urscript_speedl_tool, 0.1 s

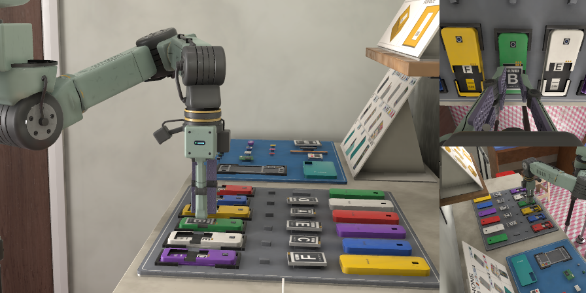R -28 322 1128, 0 100 0, -10 0 -99, 22. Base. Camera 369, 0 19 98, 100 -1 0

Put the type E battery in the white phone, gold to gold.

speedl(in_tool([0.176, 0.001, -0.009, 0.00, 0.10, 0.00]), a=5)
rq_move(148)
set_base([0.000, 0.000, 0.00])
